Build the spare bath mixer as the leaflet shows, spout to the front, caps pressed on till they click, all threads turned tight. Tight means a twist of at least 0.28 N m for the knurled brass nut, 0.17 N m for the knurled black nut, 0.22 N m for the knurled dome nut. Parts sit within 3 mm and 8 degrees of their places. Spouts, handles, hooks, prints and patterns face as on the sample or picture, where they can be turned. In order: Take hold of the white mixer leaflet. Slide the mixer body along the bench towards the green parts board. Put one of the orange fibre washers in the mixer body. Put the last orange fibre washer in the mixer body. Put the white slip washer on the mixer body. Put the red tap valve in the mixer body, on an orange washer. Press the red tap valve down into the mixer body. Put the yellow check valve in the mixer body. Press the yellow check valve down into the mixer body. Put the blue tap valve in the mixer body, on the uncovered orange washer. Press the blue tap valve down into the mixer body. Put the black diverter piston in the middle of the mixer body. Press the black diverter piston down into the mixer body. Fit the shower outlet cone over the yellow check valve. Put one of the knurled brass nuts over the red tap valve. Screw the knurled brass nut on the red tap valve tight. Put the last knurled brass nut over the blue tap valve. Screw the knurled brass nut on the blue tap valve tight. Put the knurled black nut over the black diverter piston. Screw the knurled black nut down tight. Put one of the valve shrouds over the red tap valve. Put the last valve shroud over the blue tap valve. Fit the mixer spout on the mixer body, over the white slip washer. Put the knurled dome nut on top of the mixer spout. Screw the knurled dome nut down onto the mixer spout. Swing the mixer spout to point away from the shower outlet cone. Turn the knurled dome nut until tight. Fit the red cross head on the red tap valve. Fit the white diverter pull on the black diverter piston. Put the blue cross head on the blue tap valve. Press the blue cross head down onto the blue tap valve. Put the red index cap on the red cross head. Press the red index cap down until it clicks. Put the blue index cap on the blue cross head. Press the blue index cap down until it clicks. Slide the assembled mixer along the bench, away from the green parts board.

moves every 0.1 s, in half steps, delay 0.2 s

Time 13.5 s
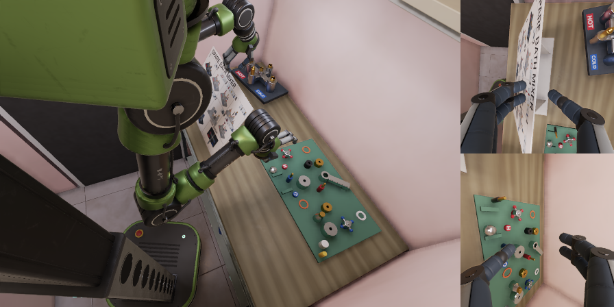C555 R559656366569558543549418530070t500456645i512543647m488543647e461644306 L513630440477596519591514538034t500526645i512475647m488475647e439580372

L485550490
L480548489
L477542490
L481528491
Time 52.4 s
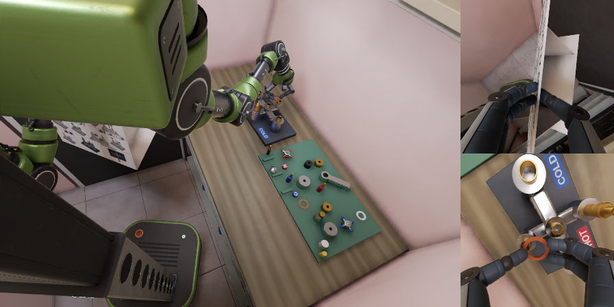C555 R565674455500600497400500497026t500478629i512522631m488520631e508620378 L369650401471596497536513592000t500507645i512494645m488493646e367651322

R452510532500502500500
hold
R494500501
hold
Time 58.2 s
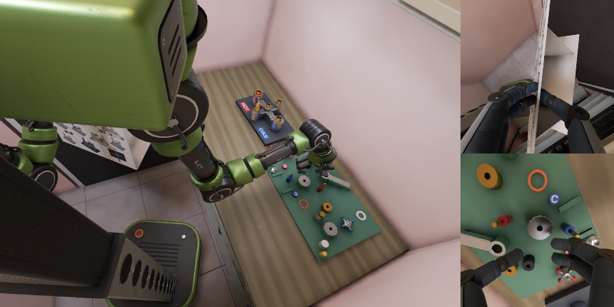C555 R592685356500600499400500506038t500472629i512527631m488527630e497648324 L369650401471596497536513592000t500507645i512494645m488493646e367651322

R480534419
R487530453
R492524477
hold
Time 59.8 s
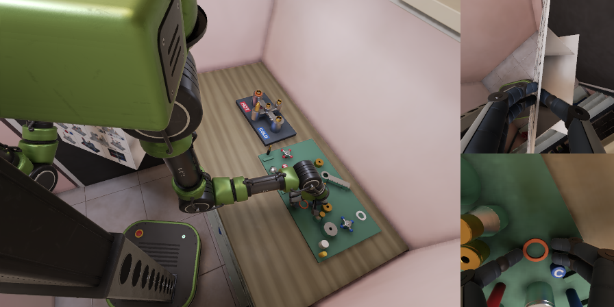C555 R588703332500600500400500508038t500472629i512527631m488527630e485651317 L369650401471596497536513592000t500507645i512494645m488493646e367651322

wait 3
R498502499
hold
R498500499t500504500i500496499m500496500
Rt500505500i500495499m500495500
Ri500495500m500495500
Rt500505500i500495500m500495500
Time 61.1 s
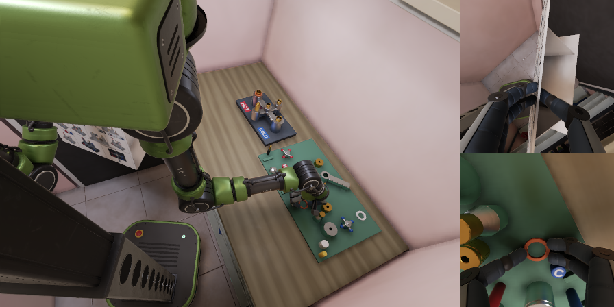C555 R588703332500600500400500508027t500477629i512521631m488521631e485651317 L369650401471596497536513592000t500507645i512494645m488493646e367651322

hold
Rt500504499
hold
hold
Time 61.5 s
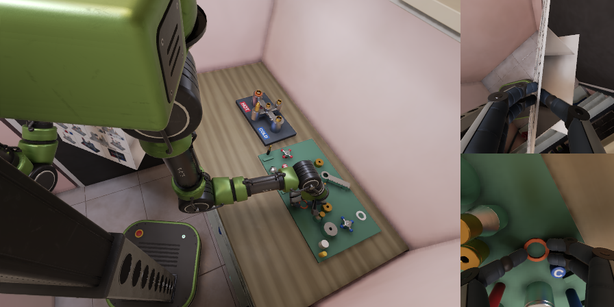C555 R588703332500600500400500508026t500478628i512521630m488521630e485651317 L369650401471596497536513592000t500507645i512494645m488493646e367651322

R500472500
R501444508
R508422540500502500500
R512420575500504500500
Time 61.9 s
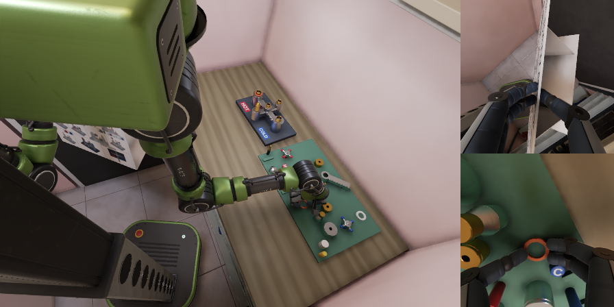C555 R588700332500600500400500508026t500478629i512521630m488521630e485651317 L369650401471596497536513592000t500507645i512494645m488493646e367651322

R512428607499506502500
R510436623499506502500
R504446631499506502500
R499454635500508500500
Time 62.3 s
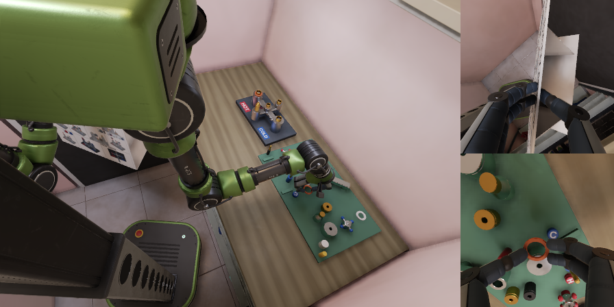C555 R589689345500600500400500510026t500478629i512521630m488521630e490650319 L369650401471596498536513592000t500507645i512494645m488493646e367651322

R492460635498508499500
R485464634498508499500
R476468636500506500500
R471472637500506500500
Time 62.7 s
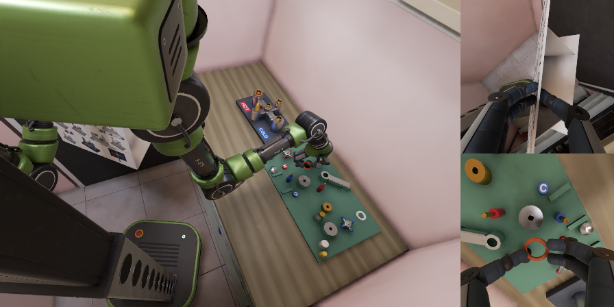C555 R589681367500600499401500514026t500478629i512521630m488521630e499648327 L369650401471596498536513592000t500507645i512494645m488493646e367651322

R463476636500506500500
R460480634500508500500
R451482633500508500500
R446486629500506500500
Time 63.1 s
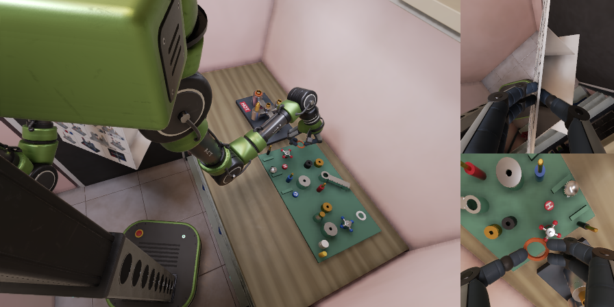C555 R585677390500600498402500518026t500478629i512521630m488521630e504644338 L369650401471596498536513592000t500507645i512494645m488493646e367651322

R438488628500506500500
R435492621500506500500
R442500601500506500500
R452508577
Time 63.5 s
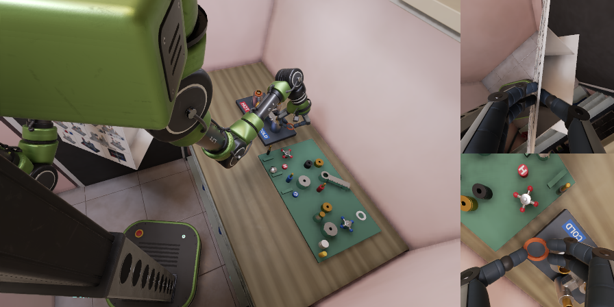C555 R576675412500600498402500522026t500478629i512521630m488521630e506639350 L369650401471596497536513592000t500507645i512494645m488493646e367651322

R471508543
R486504519
R495500504
Rt500504498i500497500m500497500
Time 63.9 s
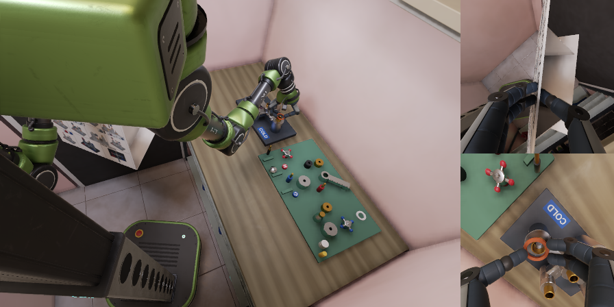C555 R569676425500600497403501524026t500478629i512521630m488521630e505635359 L369650401471596497536513592000t500507645i512494645m488493646e367651322

hold
hold
hold
hold
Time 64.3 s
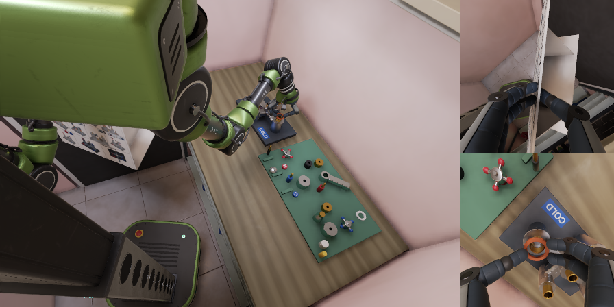C555 R568677425500600498403500524026t500478628i512521631m488521631e505635359 L369650401471596498536513592000t500507645i512494645m488493646e367651322

Li500522487m500523487
hold
hold
R498504499
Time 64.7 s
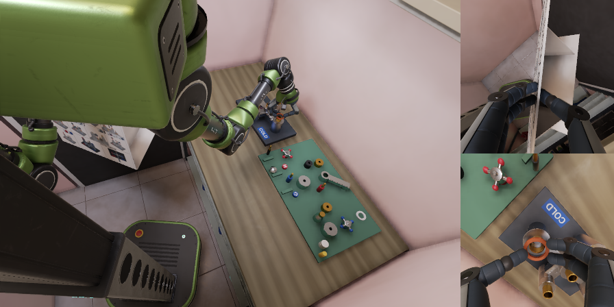C555 R568677425500600498403500524026t500478628i512521631m488521631e505635359 L369650401471596497536513592000t500507645i512494645m488493646e367651322

R498512499501500498500
R498518499
R498522499
R498520499501500498500
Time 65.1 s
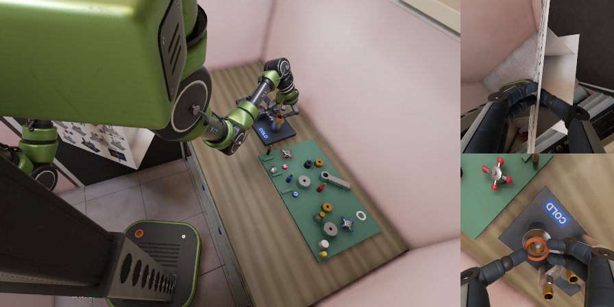C555 R568678425500600498403501524026t500478628i512521631m488521631e505636359 L369650401471596497536513592000t500507645i512494645m488493646e367651322

R498520499
hold
R498506496
hold
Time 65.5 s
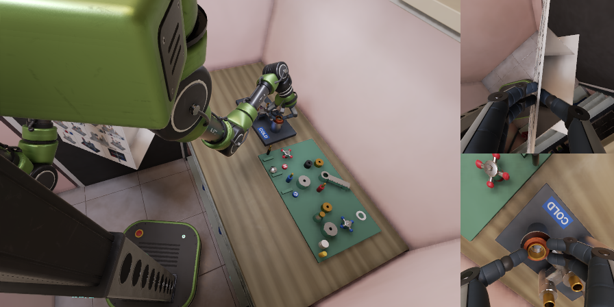C555 R568682426501600498403501524026t500478628i512521631m488521631e504636358 L369650401471596497536513592000t500507645i512494645m488493646e367651322

hold
R498498499
hold
Rt500502499i500498499m500498499
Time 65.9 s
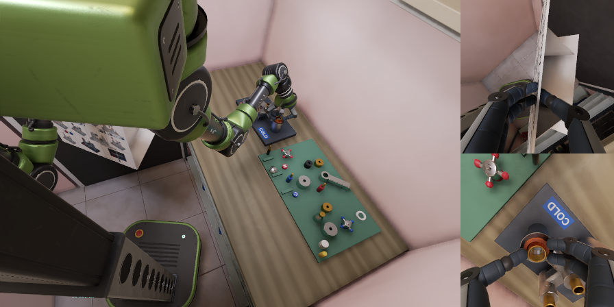C555 R568682425501600498403501524026t500478628i512521631m488521631e504636358 L369650401471596497536513592000t500507645i512494645m488493646e367651322

Rt500500501i500499500m500499500
Rt500498500i500502500m500502500
Rt500497500i500503500m500503500
Rt500496500i500505500m500505500
Rt500495500i500506500m500506500
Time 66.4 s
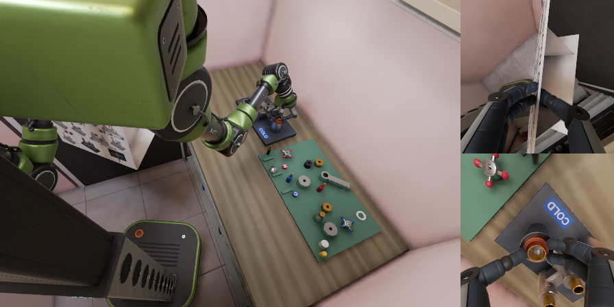C555 R568682425501600498403501524026t500478629i512521631m488521631e504636358 L369650401471596497536513592000t500507645i512494645m488493646e367651322

hold
hold
Rm500501499
Rt500499500i500500499
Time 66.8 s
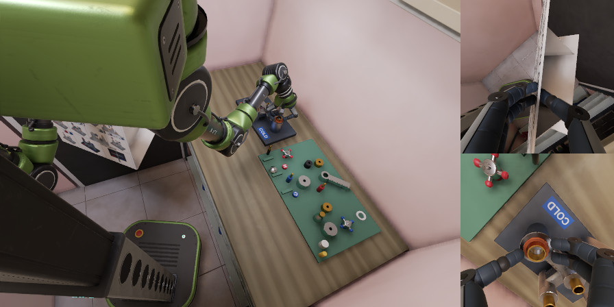C555 R568682426501600498403501524039t500472629i512528631m488528631e504636358 L369650401471596497536513592000t500507645i512494645m488493646e367651322

R500496497t500499501
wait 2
R498494499
R504480495t500502499i500499500m500499500
R510456490t500504498i500497499m500497499
R536448474t500501500i500499500m500499500
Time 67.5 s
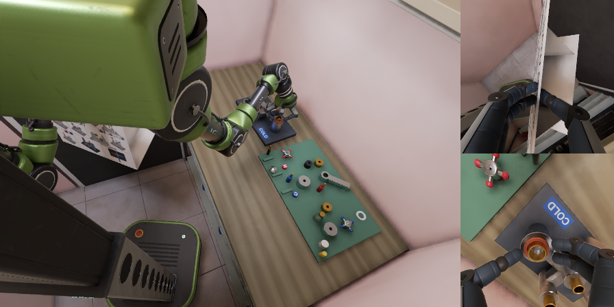C555 R569682425501600498403501524040t500471630i512528630m488528630e504636358 L369650401471596497536513592000t500507645i512494645m488493646e367651322

R569462451
R599482431
R614496417502500501500
R616502411
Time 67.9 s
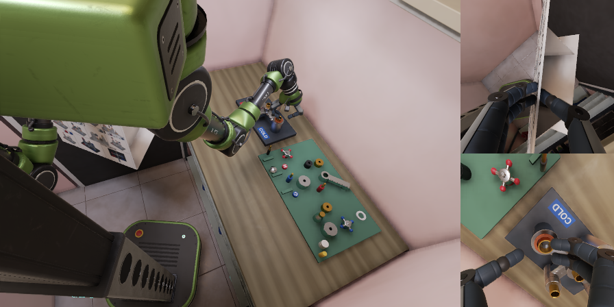C555 R576675421501600498403501524037t500473629i512526630m488527630e509635357 L369650401471596497536513592000t500507645i512494645m488493646e367651322

R612506406
R607508402
R602510396
R597510393501502498500
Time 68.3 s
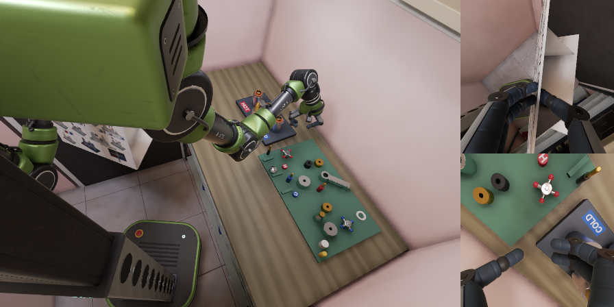C555 R595676407500600499403500524037t500472629i512526630m488527630e517634352 L369650401471596498536513592000t500507645i512494645m488493646e367651322

R595512389
R590514385
R585516382
R579518380
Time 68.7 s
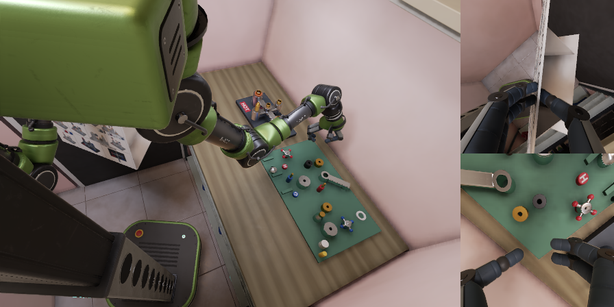C555 R610678391500600499403500524037t500472629i512526630m488527630e522633347 L369650401471596497536513592000t500507645i512494645m488493646e367651322

R574520376
R571522374
R566524370501500498500
R560526368
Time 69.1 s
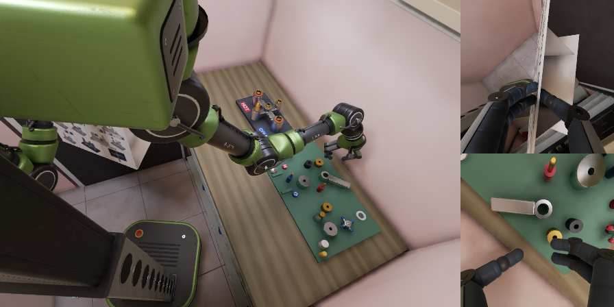C555 R624681372500600499403500525037t500472629i512526630m488527630e529632340 L369650401471596497536513592000t500507645i512494645m488493646e367651322

R554528367
R550528366500500500500
R544530364
R538530372
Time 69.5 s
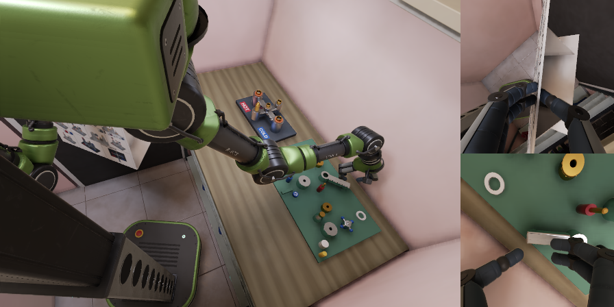C555 R635686351500600500403500525037t500472629i512526630m488527630e534630331 L369650401471596498536513592000t500507645i512494645m488493646e367651322

R531528385
R522526412501500498500
R511524444
R504520474
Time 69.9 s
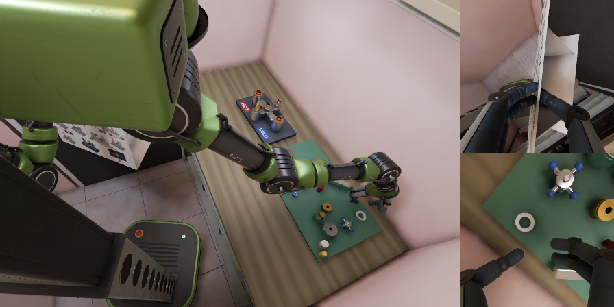C555 R643692327499600500403500525037t500472629i512526630m488527630e541626321 L369650401471596498536513592000t500507645i512494645m488493646e367651322

hold
hold
hold
hold
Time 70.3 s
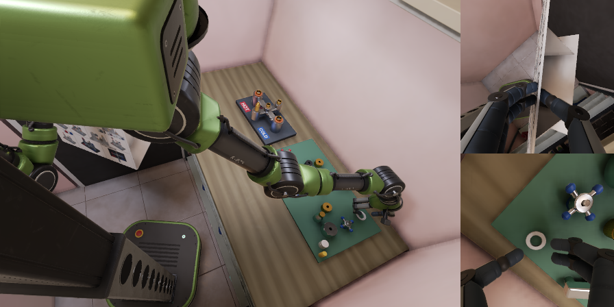C555 R644695322500600500403500524037t500472629i512526630m488527630e542625320 L369650401471596497536513592000t500507645i512494645m488493646e367651322

R497514498
R497530498
R497542498
R498540499
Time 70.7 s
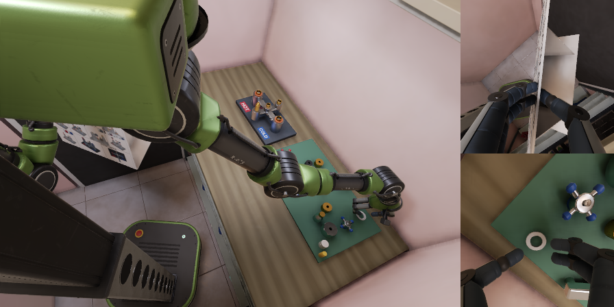C555 R644696322500600500403500525037t500472629i512526630m488527630e542625320 L369650401471596498536513592000t500507645i512494645m488493646e367651322

R498526499
hold
hold
hold
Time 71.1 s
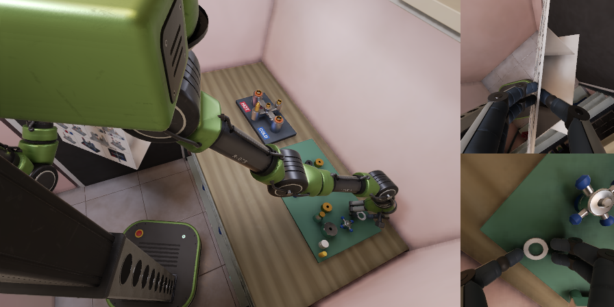C555 R644703322500600500403500525037t500472629i512526630m488527630e544623320 L369650401471596497536513592000t500507645i512494645m488493646e367651322

hold
hold
hold
R497500498t500504500i500496500m500496500
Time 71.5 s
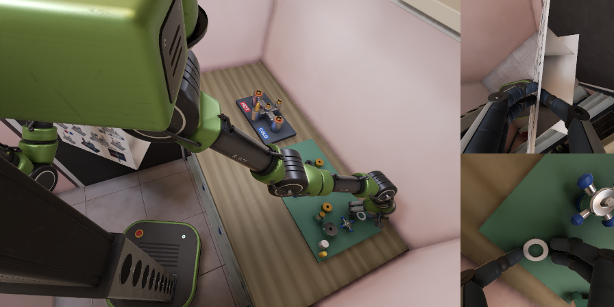C555 R644703322500600500403500525037t500472629i512526630m488527630e544623320 L369650401471596497536513592000t500507645i512494645m488493646e367651322

Rt500505500i500495500m500495500
hold
R497500498t500505500i500495500m500495500
Ri500500501m500495500
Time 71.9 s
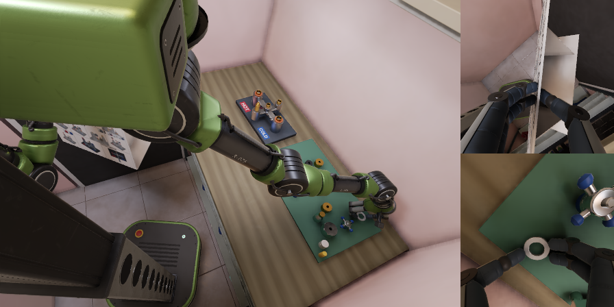C555 R644703322500600500403500525031t500475629i512523630m488523630e544623320 L369650401471596497536513592000t500507645i512494645m488493646e367651322

Rt500499500i500501500m500495500
Rt500501500i500499500m500500501
Rt500503499i500497499m500499499
Rt500505499i500496499m500498499
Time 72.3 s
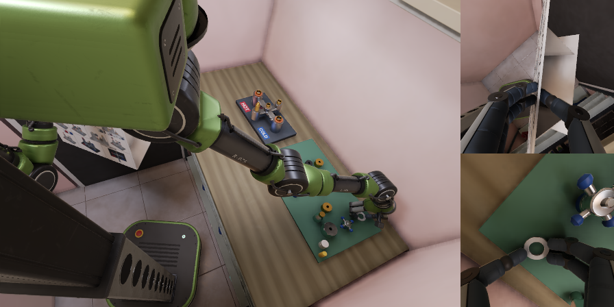C555 R644703322500600500403500525027t500477629i512522631m488519631e544623320 L369650401471596497536513592000t500507645i512494645m488493646e367651322

Rt500504499i500497499
Ri500496499
Rt500504499m500497499
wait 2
R497474500
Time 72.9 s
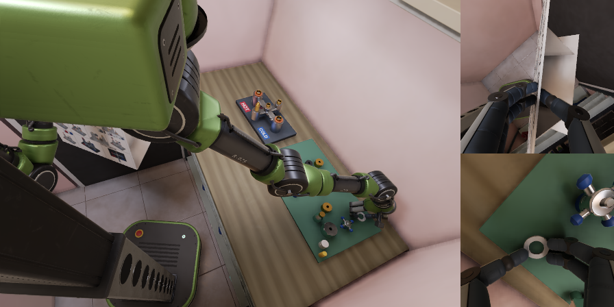C555 R644702322500600500403500525024t500479628i512522631m488519631e544623320 L369650401471596497536513592000t500507645i512494645m488493646e367651322

R495446511
R485430551
R473432596
R459444636499500502500
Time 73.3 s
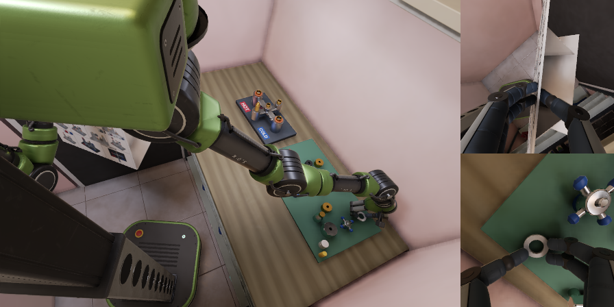C555 R644700323500600500403500525024t500479629i512522631m488519631e542624320 L369650401471596497536513592000t500507645i512494645m488493646e367651322

R450450651497500500500
R444454657
R438456655
R430458652499500502500
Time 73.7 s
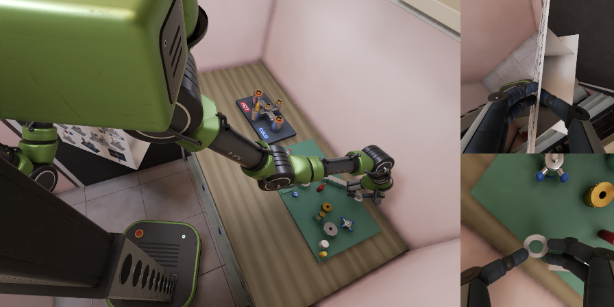C555 R638690342500600499403500525024t500479629i512522631m488519631e537628328 L369650401471596497536513592000t500507645i512494645m488493646e367651322

R422460649
R415460646
R409462644
R401464641499500502500
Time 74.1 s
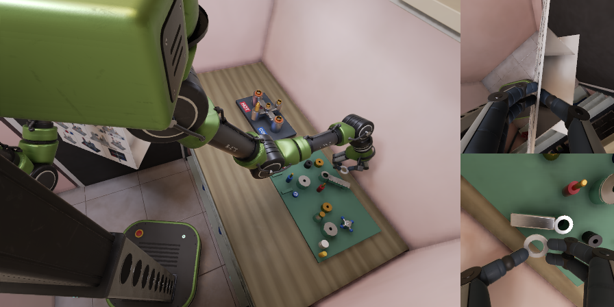C555 R628683367500600498403500525024t500479629i512522631m488519631e531630338 L369650401471596498536513592000t500507645i512494645m488493646e367651322

R395464636
R389466630
R383468625499500502500
R376470618
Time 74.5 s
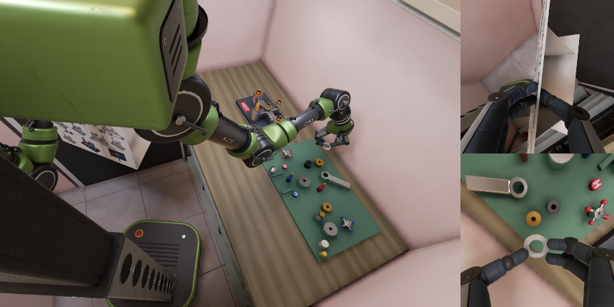C555 R612677391500600497403500525024t500479629i512522631m488519631e524631348 L369650401471596497536513592000t500507645i512494645m488493646e367651322

R371470614
R364472607499500502500
R360474601
R353478594
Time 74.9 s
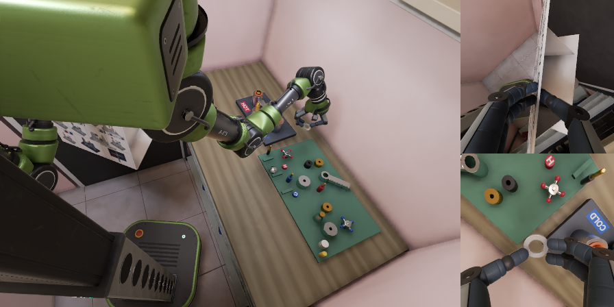C555 R592672412499600497403500525024t500479629i512522631m488519631e516632356 L369650401471596497536513592000t500507645i512494645m488493646e367651322

R351480587497500500500
R348482578
R352486568
R375494553
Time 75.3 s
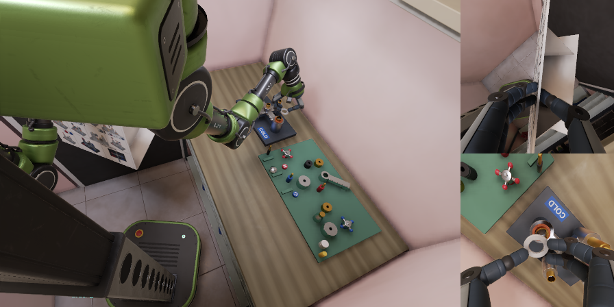C555 R568669429499600496403500525024t500479629i512522631m488519631e507632363 L369650401471596497536513592000t500507645i512494645m488493646e367651322

R407504537
R447506519
hold
hold
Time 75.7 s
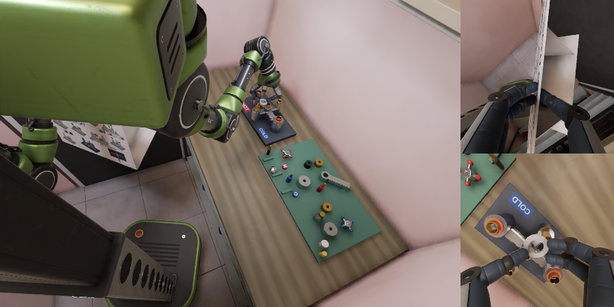C555 R547668439499600495403501525024t500479629i512522631m488519631e498632368 L369650401471596497536513592000t500507645i512494645m488493646e367651322

hold
hold
hold
hold
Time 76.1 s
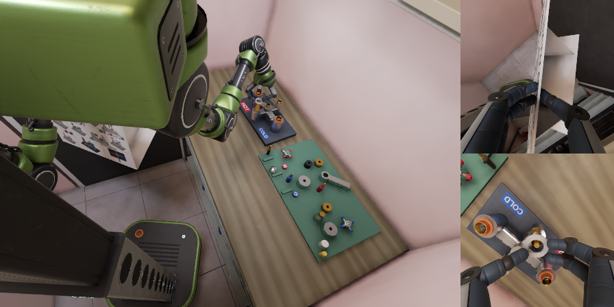C555 R544669440499600495403500525024t500479629i512522631m488519631e497632368 L369650401471596498536513592000t500507645i512494645m488493646e367651322

Lt500474484i500522488
hold
hold
R499506502504500498500
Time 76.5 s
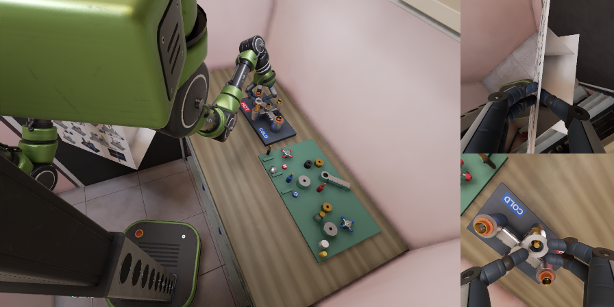C555 R544669440499600495403500525024t500479629i512522631m488519631e497632368 L369650401471596497536513592000t500507644i512494646m488493646e367651322

R499514504507498493500
R499524504
R499530502
R500532500
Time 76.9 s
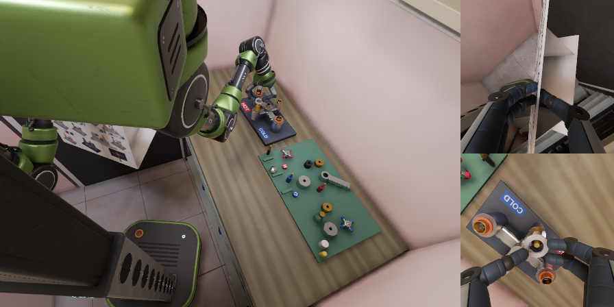C555 R544670441500600497403501524024t500479629i512522631m488519631e497633367 L369650401471596497536513592000t500507644i512494646m488493646e367651322

R501532498
R500536497
R500540497t500504498i500495498
R500536497
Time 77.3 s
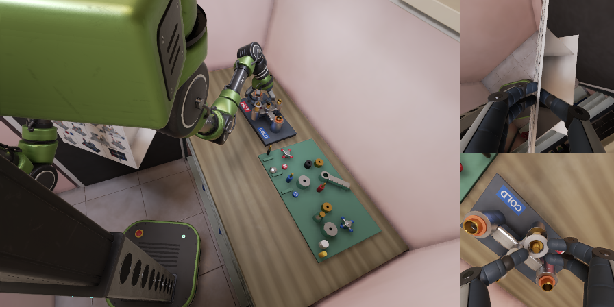C555 R544676441502600498403502524024t500479629i512522631m488518631e496634366 L369650401471596497536513592000t500507644i512494646m488493646e367651322

R500528497
R500516497
hold
hold
